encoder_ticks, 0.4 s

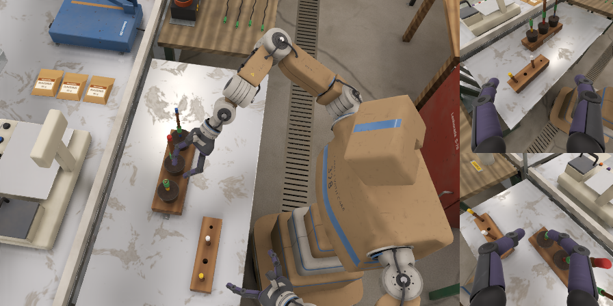R joints 123 33 -107 97 -49 0 -144, 566 -141 292, 61 38 -69, 54 -84 1, 38, tips 0 -28 146, 0 27 147. L joints 77 64 -40 131 -70 11 -166, 392 189 284, 40 -68 -61, -86 -51 0, 126, tips 0 75 146, 0 -74 147. Torso joints 459. Base. Camera 520 392 1387, -9 -46 -88, -99 12 4
3450,2424,830,3147,1496,2047,413,38,0,-28,146,0,27,147,2926,2775,1597,3535,1252,2177,155,126,0,75,146,0,-74,147,459,0,0,2048

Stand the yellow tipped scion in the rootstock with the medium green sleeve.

3409,2266,837,3157,1516,1952,523,39,0,-28,146,0,27,146,2925,2776,1598,3536,1253,2177,155,126,0,75,146,0,-74,147,459,0,0,2048
